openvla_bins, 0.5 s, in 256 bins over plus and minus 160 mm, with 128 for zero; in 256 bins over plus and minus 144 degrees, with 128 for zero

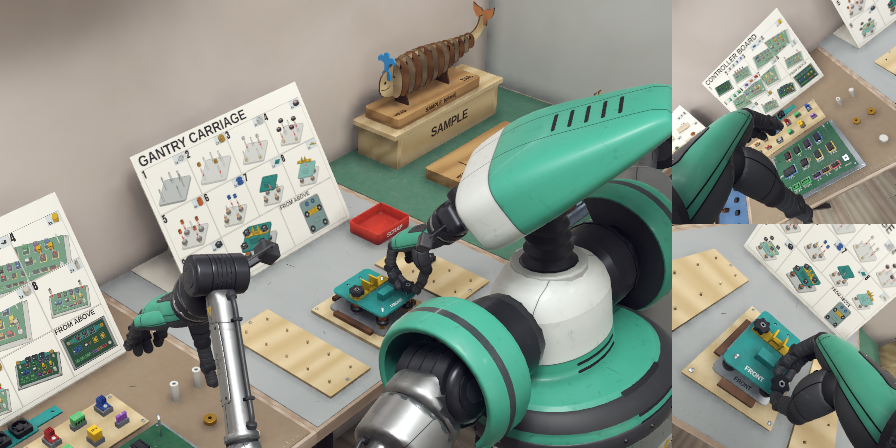R 129 107 1986, 1 84 54, -79 -32 52, 19, tips 15 31 124, 24 64 125, 6 65 124, -10 43 56, -22 42 51. L -205 181 1496, 1 85 53, 73 36 -58, 96, tips 15 12 123, 21 -106 124, 4 -106 125, -13 -107 122, -28 -104 102. Base. Camera 2065, -1 -85 -53

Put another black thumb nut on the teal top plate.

127 130 129 128 159 147 12 128 128 128 128 128 128 128 128 128 128 128 128 128 128 128 128 128 128 128 128 128 255 128 128 128 128 128 128 128 128 128 128 128 128 128 128 128 128 128 128
